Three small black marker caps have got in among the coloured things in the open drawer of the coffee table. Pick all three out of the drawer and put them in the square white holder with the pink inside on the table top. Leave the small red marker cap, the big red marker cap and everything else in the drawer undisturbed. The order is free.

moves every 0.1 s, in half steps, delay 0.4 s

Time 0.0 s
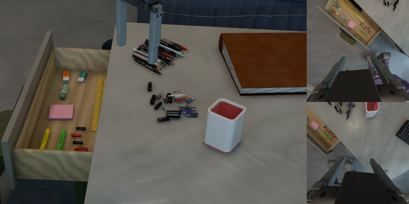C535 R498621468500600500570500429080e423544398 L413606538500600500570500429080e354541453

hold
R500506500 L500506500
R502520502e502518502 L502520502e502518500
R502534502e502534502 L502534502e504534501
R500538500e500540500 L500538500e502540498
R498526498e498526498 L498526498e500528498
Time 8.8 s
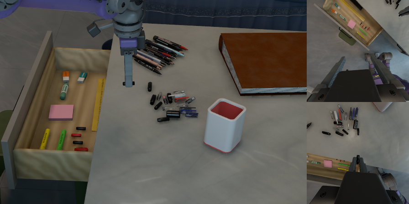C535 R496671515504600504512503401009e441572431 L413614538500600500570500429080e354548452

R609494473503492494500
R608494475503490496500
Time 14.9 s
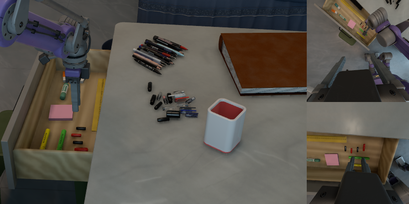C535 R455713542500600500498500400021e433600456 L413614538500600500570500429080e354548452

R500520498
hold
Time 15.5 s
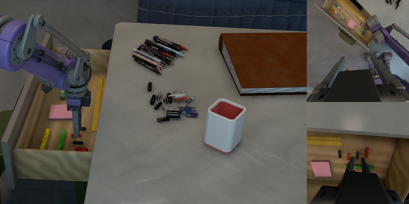C535 R455734542500600500498500400021e434614460 L413614538500600500570500429080e354548452

R500524502
R500530502
R500532502500498500500
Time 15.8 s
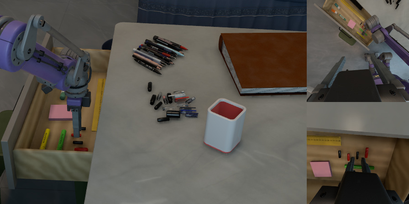C535 R455734542500600500498500400021e434614460 L413614538500600500570500429080e354548452

R500528502
R500524502
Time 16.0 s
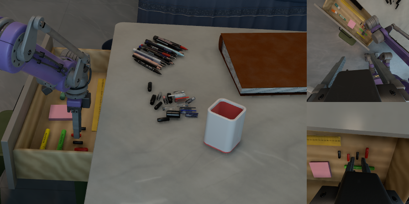C535 R455736542500600500498500400021e434615460 L413614538500600500570500429080e354548452

R500518500
R500512500
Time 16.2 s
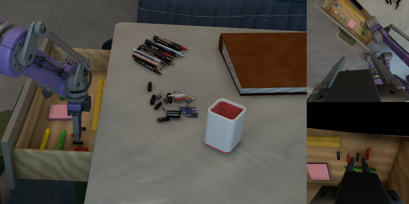C535 R455739543500600500498500400021e434618461 L413614538500600500570500429080e354548452

hold
hold
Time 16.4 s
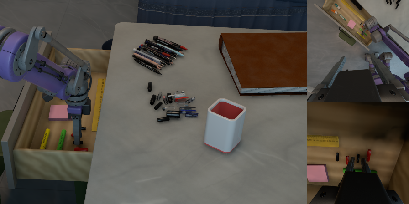C535 R455742543500600500499500400021e434621462 L413614538500600500570500429080e354548452

R500500500500500500487
hold
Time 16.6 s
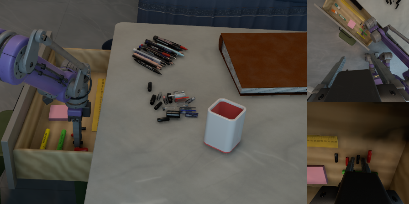C535 R455744543500600500498500400021e434623462 L413614538500600500570500429080e354548452

hold
hold
R500500500500500500497
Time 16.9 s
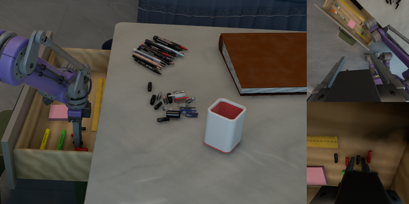C535 R455744543500600500498500400021e434623462 L413614538500600500570500429080e354548452

hold
hold
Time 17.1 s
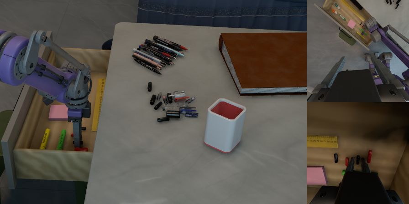C535 R455744543500600500498500400012e434623462 L413614538500600500570500429080e354548452

R500472500
R500444500
R498416500
R500400500
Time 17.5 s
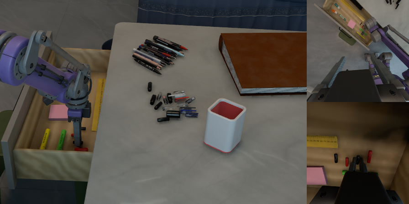C535 R455744543500600500498500400009e434623462 L413614538500600500570500429080e354548452

R500392500
R500392500
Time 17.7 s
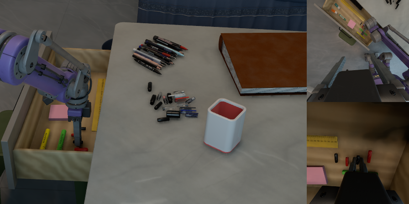C535 R455742543500600500498500400009e434621462 L413614538500600500570500429080e354548452

R500392500
R500392500
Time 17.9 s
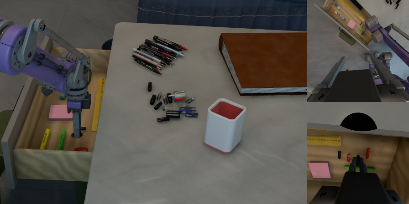C535 R454733543500600500498500400009e434614460 L413614538500600500570500429080e354548452

R502394498
R507394497500498500500
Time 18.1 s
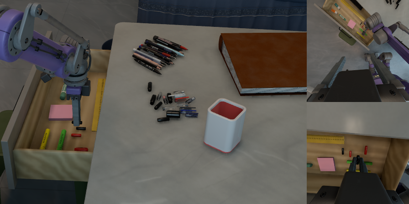C535 R455722543500600500498500400009e434606458 L413614538500600500570500429080e354548452

R520398491500498498500
R535404486500496498500
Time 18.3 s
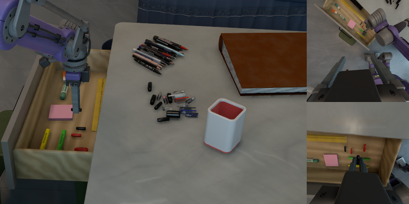C535 R455710543500600500498500400009e433598455 L413614538500600500570500429080e354548452

R557418478500494498500
R574434471502494498500
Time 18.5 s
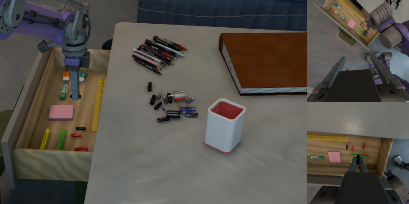C535 R455699543500600500499500400009e433592452 L413614538500600500570500429080e354548452

R588456463503494496500
R597474460503492496500
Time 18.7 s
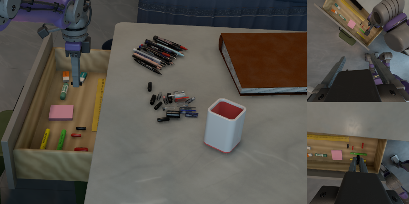C535 R456687542500600500499500400009e432586449 L413614538500600500570500429080e354548452

R601486459503490496500
R601492459501490496500
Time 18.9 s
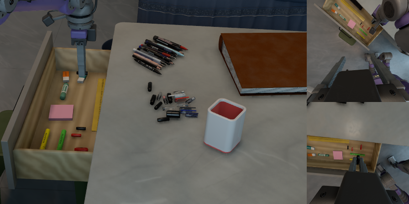C535 R462678540501600500502500400009e433583445 L413614538500600500570500429080e354548452

R599496459501492496500
R601496459503492496500
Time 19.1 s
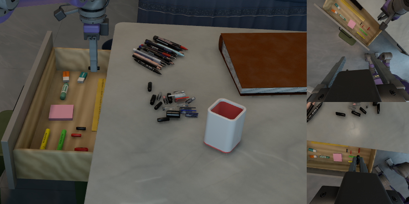C535 R471673536502600501504501400009e436580442 L413614538500600500570500429080e354548452

R601496457503492496500
R601496457503490494500
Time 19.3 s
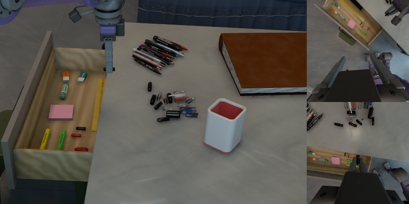C535 R482671532503600503507502400009e439579439 L413614538500600500570500429080e354548452

R599496459503490494500
R599494459503492496500
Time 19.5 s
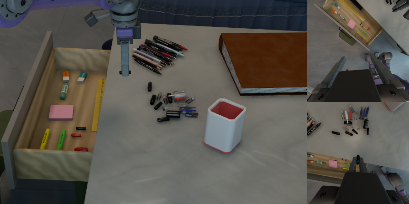C535 R493671528504600503511502401009e442580438 L413614538500600500570500429080e354548452

R601494459501492496500
R601496459501492496500
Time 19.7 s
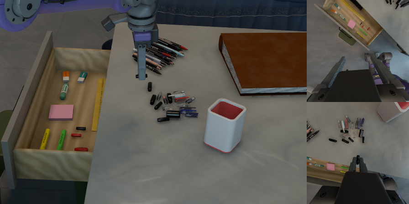C535 R504670523505600504514503401009e446580436 L413614538500600500570500429080e354548452

R601496459503490496500
R599496459503490496500
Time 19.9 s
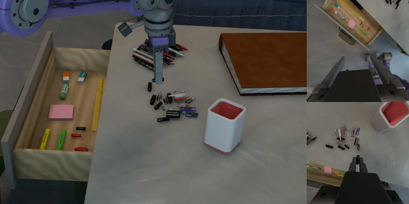C535 R514670519506600506518504402009e449582435 L413614538500600500570500429080e354548452

R588496463503492496500
R577496469503494496500
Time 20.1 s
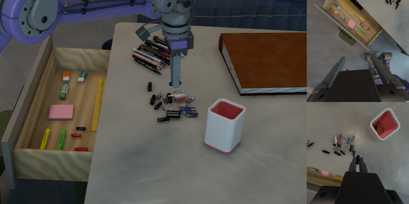C535 R525669514507600506521505402009e453585434 L413614538500600500570500429080e354548452

R559496476501496496500
R539498485
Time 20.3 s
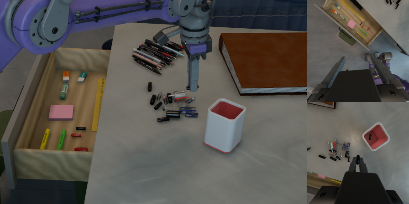C535 R536669510508599507524505403009e458589433 L413614538500600500570500429080e354548452

R519500493500498498500
R507500497
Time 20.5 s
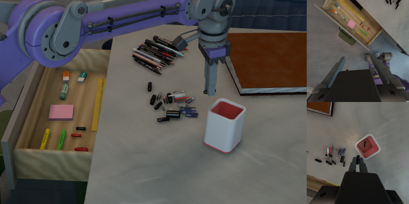C535 R546668506509599508527506404009e463595433 L413614538500600500570500429080e354548452

hold
hold
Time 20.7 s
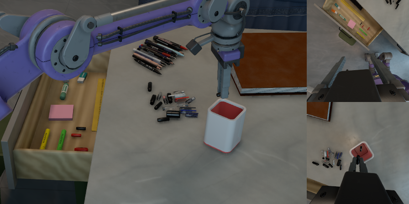C535 R553668503510599509529506404009e466600432 L413614538500600500570500429080e354548452

R500522502
R500542502
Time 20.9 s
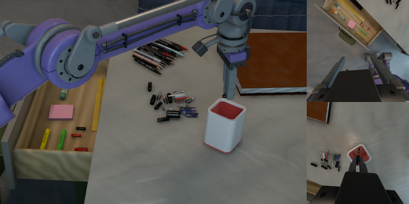C535 R555668503510599509530506405009e468603432 L413614538500600500570500429080e354548452

R502556502
R502562502
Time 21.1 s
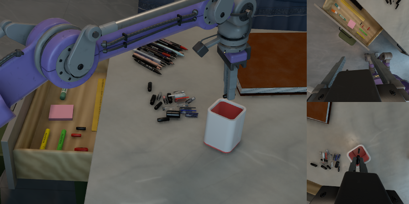C535 R555667502510599509530506405009e468603432 L413614538500600500570500429080e354548452

R501566504
R501564504
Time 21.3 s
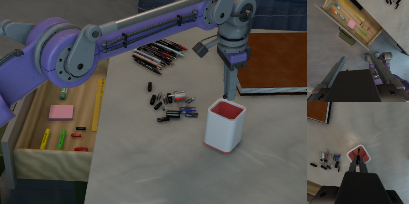C535 R555669502510599509530506405009e468603432 L413614538500600500570500429080e354548452

R502556502
R502546502
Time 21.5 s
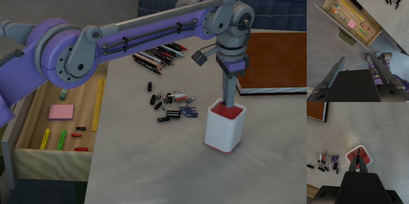C535 R555675503510599509530506405009e468603432 L413614538500600500570500429080e354548452

R500532502
R500520500500500500507
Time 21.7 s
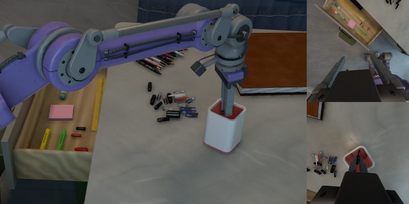C535 R556682503510599509530506405009e469605433 L413614538500600500570500429080e354548452

hold
hold
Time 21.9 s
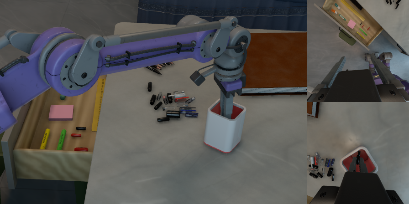C535 R556688503510599509530506405009e469608434 L413614538500600500570500429080e354548452

R500500500
hold
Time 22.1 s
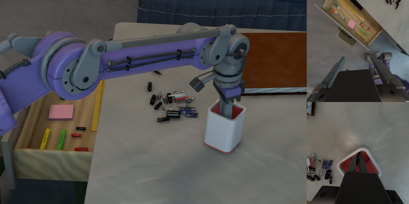C535 R556692504510599509530506405009e470610434 L413614538500600500570500429080e354548452

hold
hold
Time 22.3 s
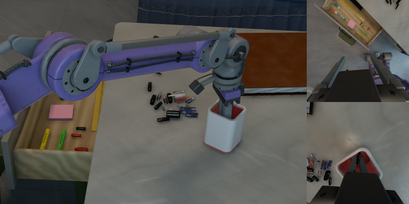C535 R556693503510599509530506405013e470610434 L413614538500600500570500429080e354548452

hold
R500472500
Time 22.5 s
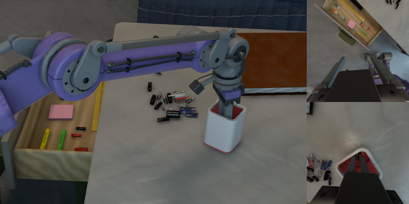C535 R556693503510599509530506405016e470610434 L413614538500600500570500429080e354548452

R498440500
R496410497
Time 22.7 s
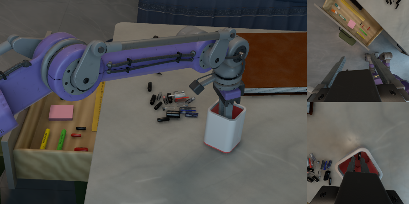C535 R556693503510599509530506405016e470610434 L413614538500600500570500429080e354548452

R492398499
R472404509500502502500
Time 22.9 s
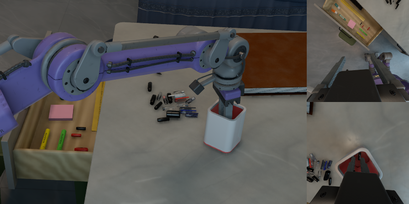C535 R556693503510599509530506405016e470610434 L413614538500600500570500429080e354548452

R447422523500504502500
R422458537502506502500
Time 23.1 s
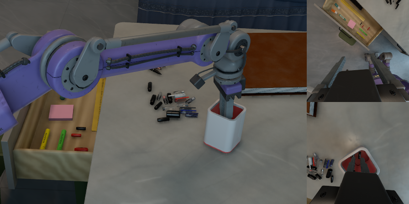C535 R556685503510599509530506405016e469606433 L413614538500600500570500429080e354548452

R408490546502508502500
R399506551500510502500
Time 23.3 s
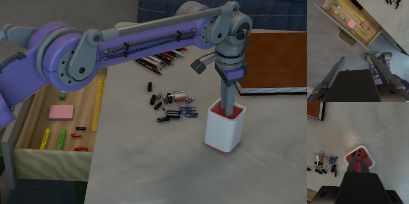C535 R555676503510599509530506405016e468604433 L413614538500600500570500429080e354548452

R399508553500510502500
R399508553502510502500
